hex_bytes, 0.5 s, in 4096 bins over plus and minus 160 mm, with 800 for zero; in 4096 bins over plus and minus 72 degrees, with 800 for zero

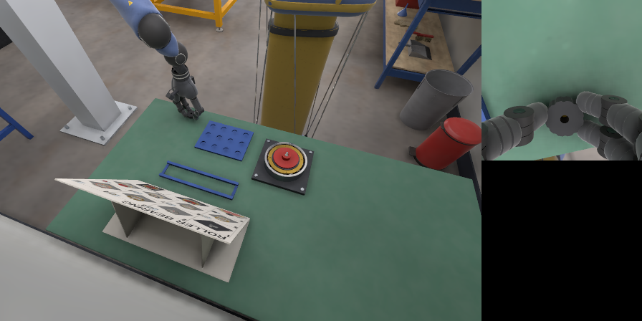R -210 680 700, 1 100 0, -79 1 61, 27, tips 0 -25 176, 15 23 178, -15 26 178. Base. Camera 707, 0 83 56, 100 0 0

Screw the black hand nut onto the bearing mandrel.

7B92E26D17FE80657EEBF8008008008008008008007F17FC800800800
